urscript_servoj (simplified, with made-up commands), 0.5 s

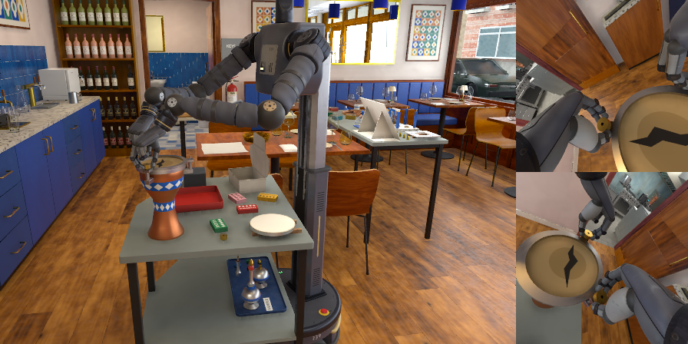R joints 48 20 -54 78 47 -60 1, 619 -42 296, 0 -1 -100, 74 67 0, 20, tips 16 29 124, 24 63 125, 6 65 125, -10 40 59, -21 40 54. L joints 47 23 -52 80 26 -67 40, 654 133 296, 0 0 -100, -100 6 0, 19, tips 15 -30 123, 24 -65 125, 6 -64 124, -10 -40 59, -21 -40 54. Torso joints 929. Base. Camera 921 1419 666, -45 -84 -30, -88 47 0
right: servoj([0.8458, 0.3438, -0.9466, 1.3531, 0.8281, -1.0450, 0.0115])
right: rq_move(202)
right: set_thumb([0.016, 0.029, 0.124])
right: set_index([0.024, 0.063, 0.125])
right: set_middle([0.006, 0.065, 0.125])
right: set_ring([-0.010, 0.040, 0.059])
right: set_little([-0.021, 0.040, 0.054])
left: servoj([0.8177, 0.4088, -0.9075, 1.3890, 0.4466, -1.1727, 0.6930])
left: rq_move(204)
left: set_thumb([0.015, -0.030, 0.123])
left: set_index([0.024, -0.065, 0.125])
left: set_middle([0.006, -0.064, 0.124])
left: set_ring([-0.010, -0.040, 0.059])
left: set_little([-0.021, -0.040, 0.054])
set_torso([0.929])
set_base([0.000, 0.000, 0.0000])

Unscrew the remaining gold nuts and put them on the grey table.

right: servoj([1.0307, 0.2138, -0.9682, 0.8573, 1.4661, -1.2557, -1.1754])
right: rq_move(207)
right: set_thumb([0.017, 0.029, 0.124])
right: set_index([0.023, 0.062, 0.125])
right: set_middle([0.006, 0.065, 0.124])
right: set_ring([-0.010, 0.041, 0.058])
right: set_little([-0.022, 0.041, 0.053])
left: servoj([0.8358, 0.1442, -0.8400, 1.1937, 0.0301, -1.6197, 1.3896])
left: rq_move(238)
left: set_ring([-0.010, -0.041, 0.057])
left: set_little([-0.021, -0.041, 0.052])
